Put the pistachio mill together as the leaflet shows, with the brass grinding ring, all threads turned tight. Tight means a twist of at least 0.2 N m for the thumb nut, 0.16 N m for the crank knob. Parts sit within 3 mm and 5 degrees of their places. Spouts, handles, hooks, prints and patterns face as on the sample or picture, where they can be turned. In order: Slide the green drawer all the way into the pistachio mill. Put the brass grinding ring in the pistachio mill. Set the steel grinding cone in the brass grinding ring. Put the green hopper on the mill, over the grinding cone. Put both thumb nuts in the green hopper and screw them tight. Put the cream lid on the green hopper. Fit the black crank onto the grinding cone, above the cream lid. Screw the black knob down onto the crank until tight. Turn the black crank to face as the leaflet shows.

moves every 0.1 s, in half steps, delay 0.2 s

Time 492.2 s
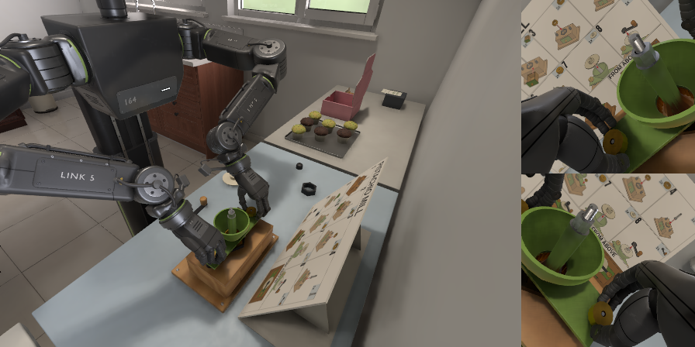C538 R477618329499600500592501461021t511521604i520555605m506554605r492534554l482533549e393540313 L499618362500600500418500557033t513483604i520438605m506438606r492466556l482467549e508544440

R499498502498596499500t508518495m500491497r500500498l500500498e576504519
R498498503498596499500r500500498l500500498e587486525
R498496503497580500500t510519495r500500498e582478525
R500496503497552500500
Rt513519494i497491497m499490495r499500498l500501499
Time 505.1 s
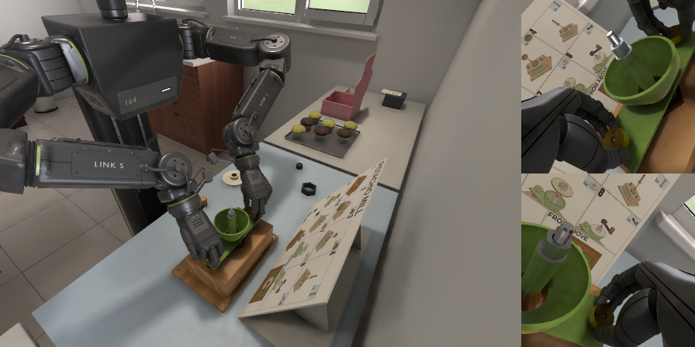C538 R477618329500600500566500424018t506522604i521551605m505554606r492535548l482534544e401541314 L499618363500600500451500587019t517479605i521446606m506448605r492465548l482466543e512541447

Lt495471488i497516494r500499499
hold
Rt516529488
hold
Rt517530488i498486494 Lt496485496i498508498m500505498
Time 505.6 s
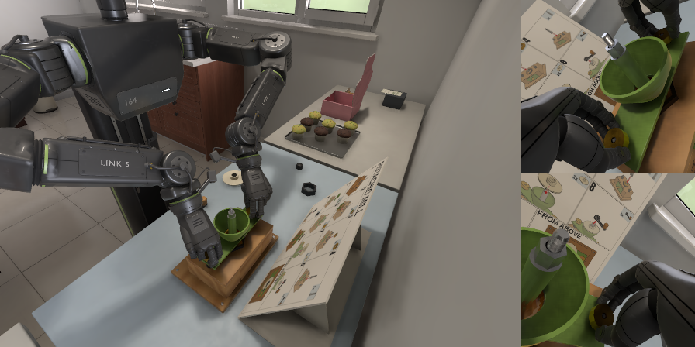C538 R477618329500600500560500420018t506522604i520552605m505553605r491536547l482535543e403541315 L499618362500600500458500591019t517479604i521447606m506448605r492464547l482465543e512541448

L497498500500504500500t501500500i500500501m500501500
L497498500500502500500t500501500i500499500m500499500
L496500502500498500500t500501500i500498500m500499500
Rt516530488i496484494 L498500503500480500500t500501499i500498499m500498499e496500489
L499500504500454500500t500502500i500497500m500498500
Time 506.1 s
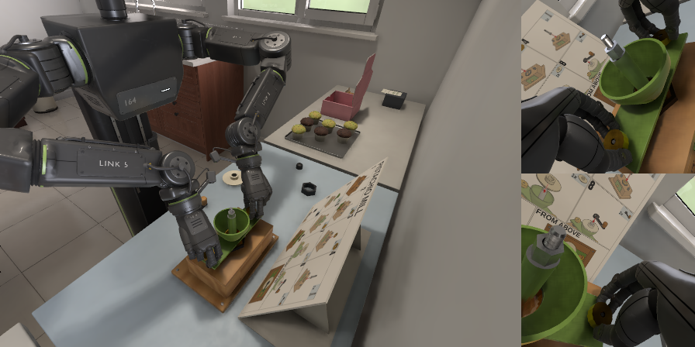C538 R477618329500600500560500420017t508522604i521552605m504552605r491536547l482535543e402541315 L499618362500600500458500591023t517481605i521446606m506446605r492464547l482465543e512541448

L500498503500432500500t498504500i500493500m500493500r500502502l500501503
L500498503500416500500t497502500i500494500r500502505
Rt517530487i496484493 L500498503500426500500t497500500r500501504l501502505e479518458
L501498506500450500500t498499500r500500506l500500503
L499498504t498499500i499500500r500500504l500500502
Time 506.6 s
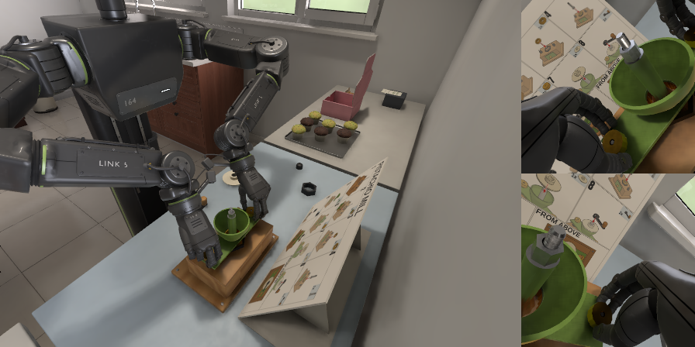C538 R477618329500600500560500420018t509522604i521553605m504552605r491536547l482535543e402541315 L499618362499600500429499570033t515484605i521438606m506439605r492466550l481466545e510543444

Lr500500503l500500501
Lr500500502l501501502
hold
hold
Lt500495500i500506500m500505500
hold
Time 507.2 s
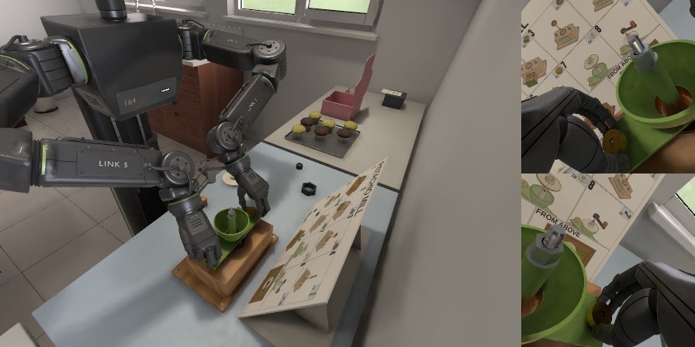C538 R477618329500600500560500420018t509522604i520553605m504551605r491536547l482535543e402541315 L499618362499600500418499558033t513483605i520438606m506438605r492466556l482467550e508544441

Lt500495500i500507500m500505500
Lt500501500i500506500m500505500
Li500507499m500505500
Lt500497499i500503499m499500500
Lt501484496i499506498m499504498r500500499l500500499
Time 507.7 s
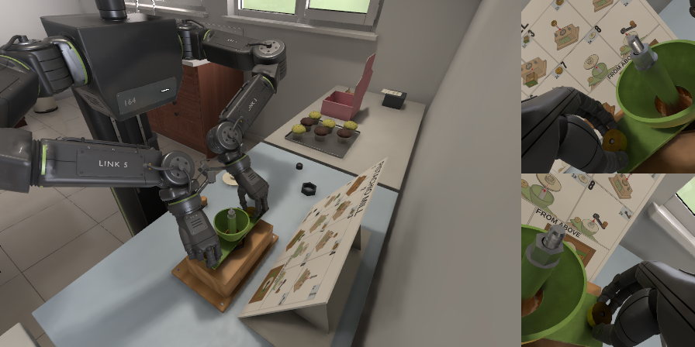C538 R477618329500600500560500420018t509522604i520553605m504551605r491536547l482535543e402541315 L499618362499600500418499558024t513481605i520445606m506444605r492466556l482467550e508544441

Lt502474492i498511496m499509496r500500497l500500498
Lt503469488i498515494m500513494
Ri497483493m500488494 Li498516494l501500498
L502498504498506499500r500500498l501499498
L502498504498516499500m499513494r500500498
L502498504500528500500t501478493i497511496m499510496r500500498l500500498
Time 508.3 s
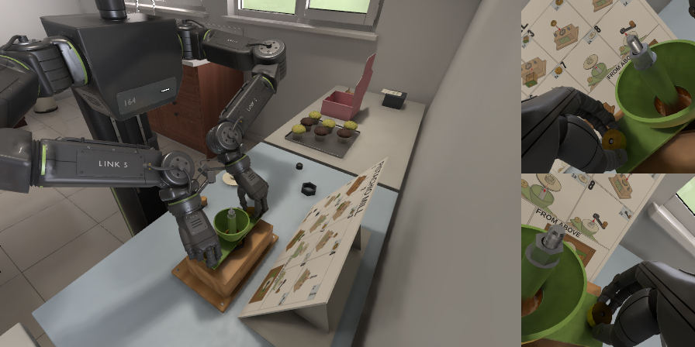C538 R477618329500600500560500420018t509522604i520553605m504551605r491536547l482535543e402541315 L498618362499600500418499558019t513478604i521447605m506445605r492466553l482467548e508544441

L502498504500534500500t501476492i497512496r500500498l500500498
L502498504500536500500t500473490i497514495m499511495r500500498
L502498504500538500500t500470488i497515494m500512495r500500498l500500498
L502498504499538502500i497516494m500512495r499499498l500499499e510490520
L505498504499540502500t498471488l500499499
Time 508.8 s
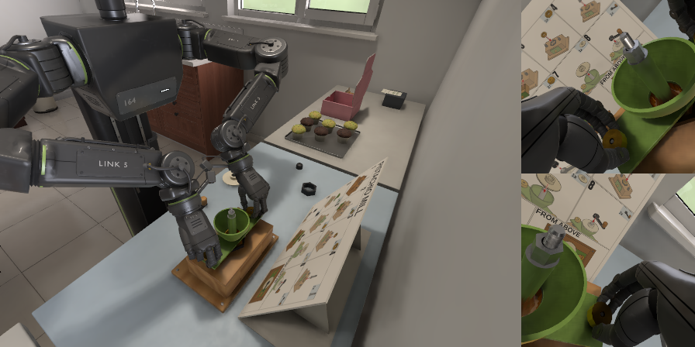C538 R477618329500600500560500420018t509522604i520553605m505551605r491536547l482535543e402541315 L499618362500600500429500570019t516478604i520447605m505446604r492466550l483466545e510543444

L503498502497540500500t496471488
L502498504498540499500
L502498504498532499500t492471488m500510495r500499499l500499499
L502498504500522500500
hold
